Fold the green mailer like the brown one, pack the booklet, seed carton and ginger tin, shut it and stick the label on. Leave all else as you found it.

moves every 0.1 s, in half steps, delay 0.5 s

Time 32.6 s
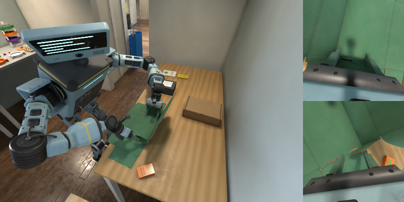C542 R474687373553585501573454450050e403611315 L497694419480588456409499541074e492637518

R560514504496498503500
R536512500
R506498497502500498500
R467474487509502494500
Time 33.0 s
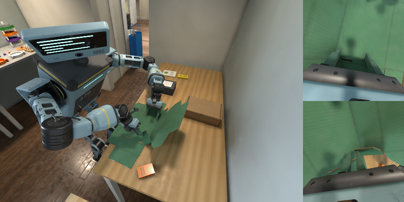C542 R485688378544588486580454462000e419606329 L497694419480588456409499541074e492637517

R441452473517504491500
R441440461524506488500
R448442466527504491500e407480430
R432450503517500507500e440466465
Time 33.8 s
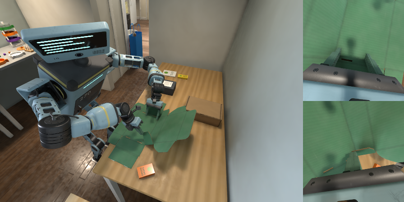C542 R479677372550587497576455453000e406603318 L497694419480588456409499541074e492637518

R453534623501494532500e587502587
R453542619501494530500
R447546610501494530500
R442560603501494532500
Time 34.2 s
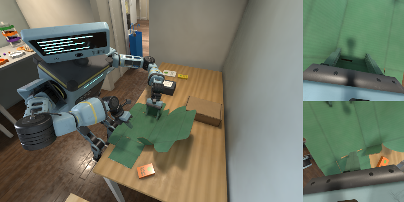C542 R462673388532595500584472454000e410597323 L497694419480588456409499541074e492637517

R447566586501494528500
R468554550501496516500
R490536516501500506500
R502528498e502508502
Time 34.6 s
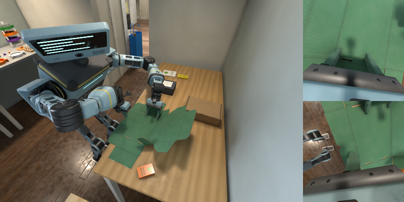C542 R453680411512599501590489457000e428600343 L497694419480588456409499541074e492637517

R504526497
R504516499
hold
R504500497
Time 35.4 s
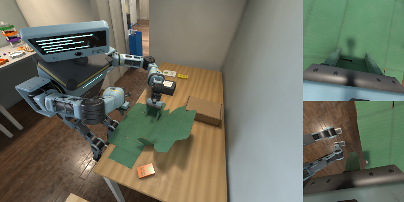C542 R443696426496600501591504460000e436611354 L497694419480588456409499541074e492637517

R504502497
R506502497
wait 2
R504502497
R515502491 L500534500
R526502486 L500536500
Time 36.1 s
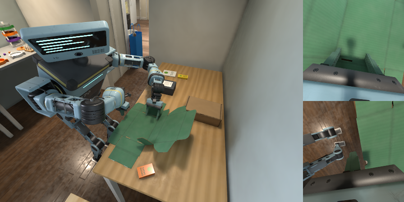C542 R444696426496600501591504460000e436611354 L497694419480588456409499541074e492637517

R526502488
R521500490
R515494493500500498500
R515486493497500492500
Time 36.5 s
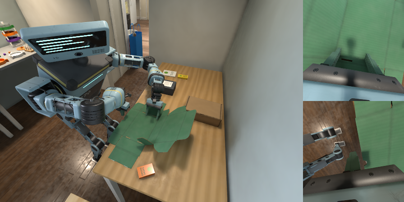C542 R445696425496600501592504460000e436611354 L497694419480588456409499541074e492637517

R517476495496500487500
R521466494493500483500
R525462492493502483500
R531462489495502481500
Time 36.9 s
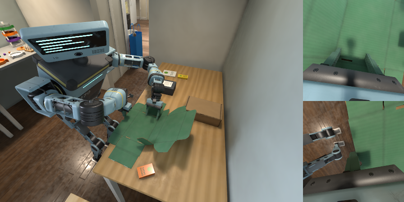C542 R447696423495600502592505460000e435611352 L498694419480588456409499541074e492637517

R546462482502502477500
R561466478510502474500
R574476471517502471500e471484450
R582492468522504472500e471502446
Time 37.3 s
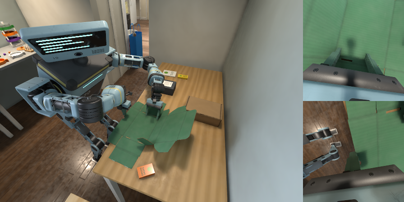C542 R449688422506600497592494460000e435605353 L498694419480588456409499541074e492637517

R574500470522502486500
R564504471522498498500
R561514474517496507500
R555520475510496513500
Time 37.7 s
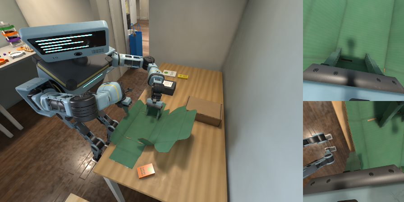C542 R458682419521598504589482459000e430600347 L498694419480588456409499541074e492637517

R538514484
R517504493
R490490504497504492500
R470482513494504487500
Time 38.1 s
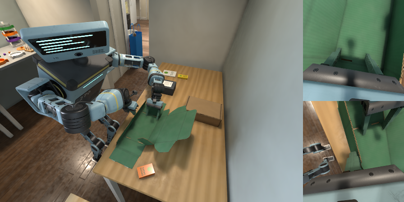C542 R471683414524595519589486457000e426606337 L498694419480588456409499541074e492637517

R457488519488504488500
R451498522481504493500e516464536
R447506523478502504500e525470553
R444510515480498515500e519478543
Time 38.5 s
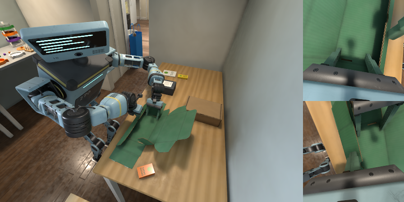C542 R474683413521596520590489457000e426607337 L498694419480587456409499541074e492637517

R436514478493498519500
R427516437503498520500
R430516410509498519500
R436522405511496520500e423518401
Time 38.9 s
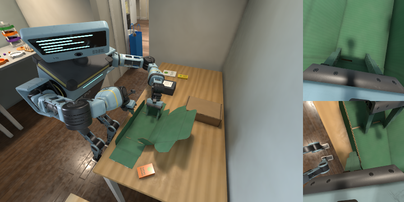C542 R463682417526596508588479457000e429600344 L498694419480587456409499541074e492637517

R444526404511496520500e414516407
R449528401511498518500
R453532400509498519500
R460532405509498517500
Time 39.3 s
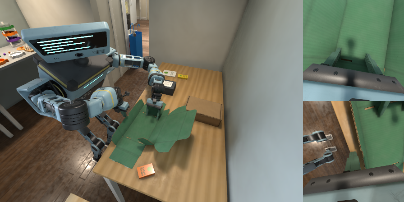C542 R446685404511599508591493459000e422601334 L498694419480588456409499541074e492637518

R476522441506498511500
R494508479
R504502497498500502500
hold
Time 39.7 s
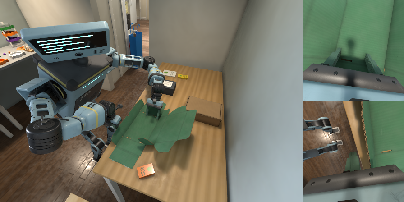C542 R436690386499599516592507461000e402606315 L498694419480587456409499541074e492637517

R505502495
R514500473e487494494
R524500449e474494488
R537494443498498498500e478494489
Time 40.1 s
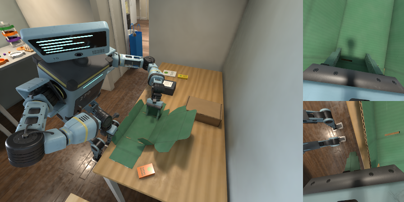C542 R432693379494598518591513462000e394609310 L498694419480587456409499541074e492637517

R549488453497498494500e494494499
R560480470497500492500e507486505
R564476481497502492500
R566474497497502494500
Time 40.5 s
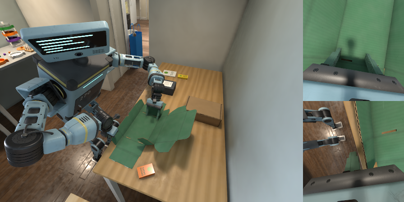C542 R435692372494598518591513462000e392609309 L498694419480587456409499541074e492637517

R565478514497500494500
R561486528497500492500
R557492539497502492500
R549498549500502498500
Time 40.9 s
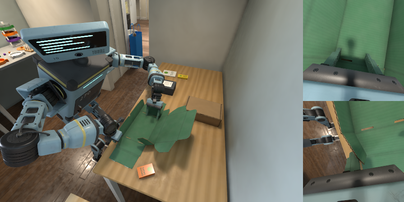C542 R447688366499599516592507461000e392607310 L498694419480588456409499541074e492637517

R538504557502500502500e555496540
R520510562503498506500e549498537
R505514564503498506500
R488520561503500506500
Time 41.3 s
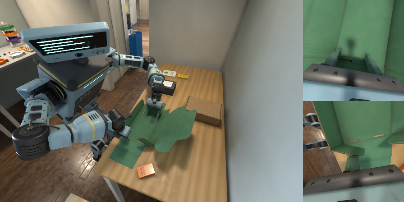C542 R460685373503599513592502461000e402605315 L498694419480588456409499541074e492637517

R478522552503500504500
R485516531
R499504504
R517484469500500500500
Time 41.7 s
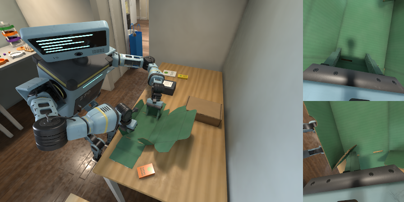C542 R463686385500599515592506462000e413605323 L498694419480588456409499541074e492636517

R528466439499500496500
R518454426497500494500
R501448431497502494500
R494434452497502494500e451462474
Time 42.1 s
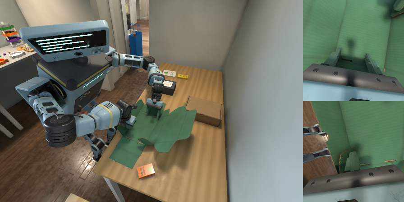C542 R460688391499599516592507462000e416606326 L498694419480587456409499541074e492636517

R499428470498500498540e468460489
R536448474493500507540e511472516
R580478467488500514540e554490544
R599506461486498516540
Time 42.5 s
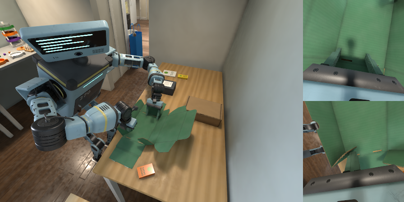C542 R462678377503599514592503461000e407603319 L498694419480587456409499541074e492636517

R593520460488498514540
R558518472491500508540
R523510490496500503540
R506504497498500500532
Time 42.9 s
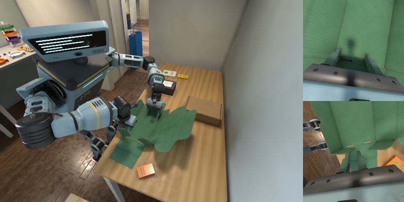C542 R470668371499600509592505461035e409597322 L498694419480588456409499541074e492637517

hold
hold
hold
hold
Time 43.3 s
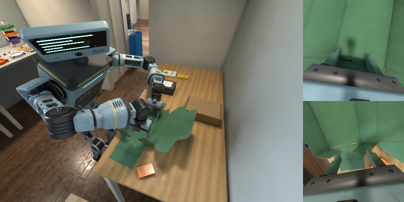C542 R482670366492600504592509461093e419600330 L498694419480587456409499541074e492637517

hold
R504504497
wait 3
R502514498506498511500
R497524496509498519500
R486520502506498513500
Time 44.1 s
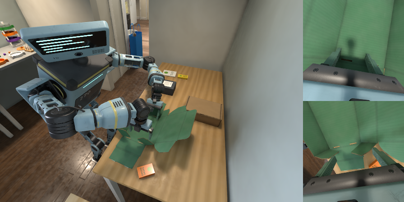C542 R482671366492600503592508461110e419600330 L498694419480587456409499541074e492637517

R473508510
R464506514500500500500
R464508514
R466510514503500506500
R466512514504500512500e495500495 L494532503502500498460
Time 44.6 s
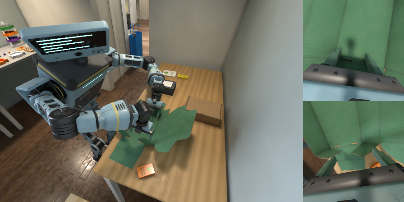C542 R481673366484599507591517462110e420603331 L498694419480587456409499541074e492637517

R466514514507500515500e500504498 L477514510502500498460
R470516513506500513500e500504498 L465488522501500496460
R479522508500500500500e492504491 L495456543491498497460
R488526504494500487481e488496490 L537428563478494500464
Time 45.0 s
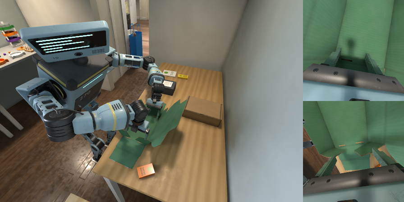C542 R473673369485599507591516462110e416602327 L498694419480587456409499541074e492637517

R502524498493500485500e493500493 L565432574474492502500
R513518494494500489470 L577442572474492502500
R517524493494498487500 L591456558472492501500
R515526493493498483489 L602470540472492501500
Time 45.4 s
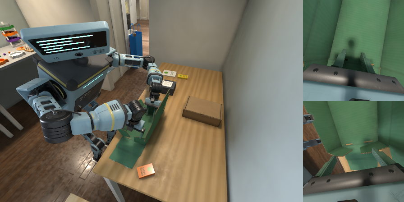C542 R467674371481598508590520463109e415601326 L494689423481587454408501540022e490635524

R509528494494500487500 L605488497474492502500
R505528495497500492500 L600504455476492502500
R502530498 L563526439484496501500
L521538446
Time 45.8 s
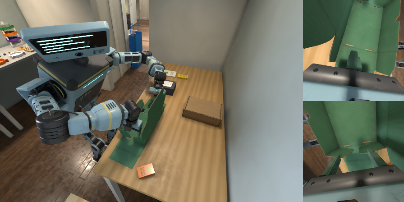C542 R469677371490599504592510462070e414600325 L508677437483577439406506534000e483632541

L501530467
hold
L501504496
Le502492500
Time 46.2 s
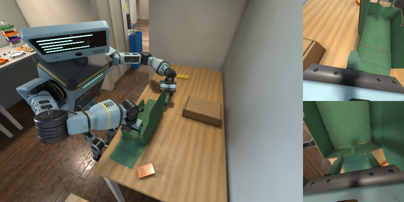C542 R471677370500600500593500462063e413599325 L528675434485564424404511528000e487638532

L502502498
hold
hold
hold
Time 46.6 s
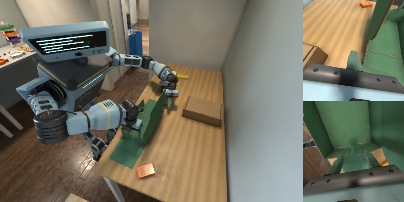C542 R471677370500600500593500462063e413599325 L529680429486563424404511527000e487640530

L504504497
L506506497
hold
hold
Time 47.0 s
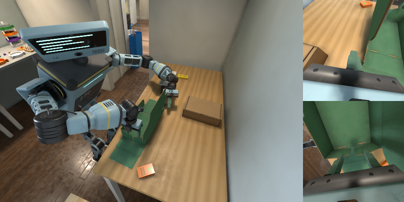C542 R471677370500600500593500462063e413599325 L529680429486563424405512527000e487639530

hold
R500530498501500504496 L500514486
L492524479502498498500
L481522497510488484500
L471508523515478469500
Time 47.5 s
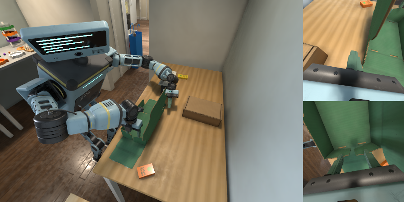C542 R471677370500600500593500462063e413599325 L529680429486563424405511527000e488639529

L465500532520480464500e483448559
L465502522525486466500e493452532
L468504513529490465500
L457506507537492467500
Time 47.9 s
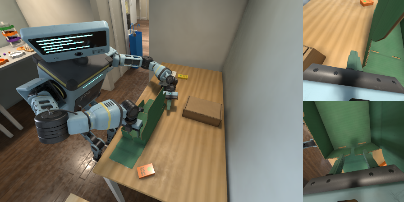C542 R471678370499600500593500462057e413599325 L526684428496567426404518522000e487639530

L445506501546494474500
L445502485544494483500
L446502470537496492500
L450504456528498497500
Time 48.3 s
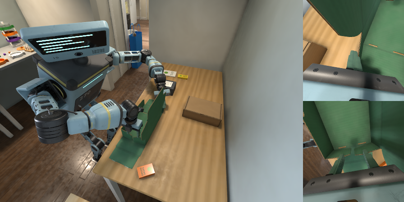C542 R471678370499600500593501462057e413599325 L518684433522578441410540519000e485630539

L459504446520500499500
L471502436508500499500e519496416
L482502428497500496500e512500427
L502502425488498488500
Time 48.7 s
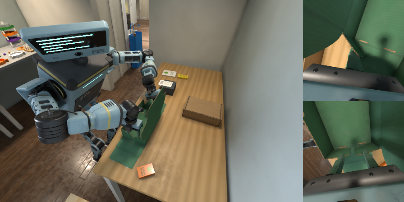C542 R471678370499600500593501462057e413599325 L505683430534588466415544528000e490628527

L521502430481496481500
L522500452485496484500
L509502482
L495498519505502507500
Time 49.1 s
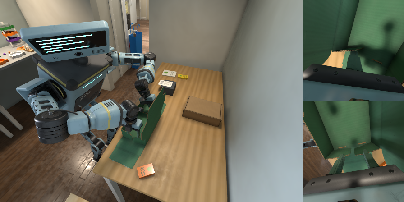C542 R471678370499600500593500462057e413599325 L499684416537588469416546530000e495627509

L480496552515504518500
L489488567517504517500
L504482570514504512500
L513470553507502507500
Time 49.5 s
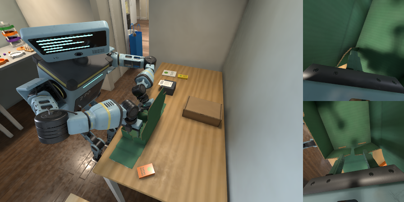C542 R471678370499600500593500462057e413599325 L502683408545581463420555523000e495630503

L511460533503500506500e496470535
L491458546507502515500e492464540
L464460579513504530500
L434476594517506542500
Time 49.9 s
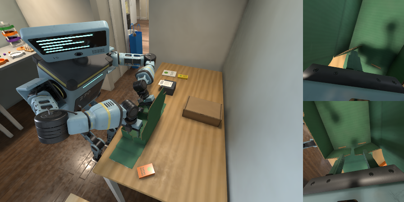C542 R471678370499600500593500462057e413599325 L500681421536589471416544531000e494626512

L416496591518506546500
L407524574520508547500
L406548558520508549500e490518524
L423578527516506536500e500530498
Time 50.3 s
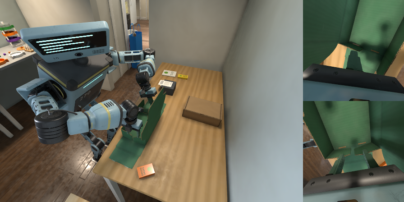C542 R471678370500600500593500462057e413600325 L495671436521595477411528535000e492620523

L446596495509502517500
L469574485
L490532491
hold
